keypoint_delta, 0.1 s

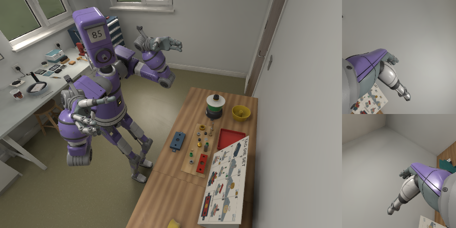R -221 343 353, 97 -16 -15, -17 -8 -98, 96, tips 15 -12 123, 21 106 124, 4 106 125, -13 107 122. L -42 348 754, 21 -16 -97, -98 1 -21, 96, tips 15 12 123, 21 -106 124, 4 -106 125, -13 -107 122. Base. Camera 1009, -5 72 69, 100 7 0

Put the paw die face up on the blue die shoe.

R500500499 L500500499 B501468502
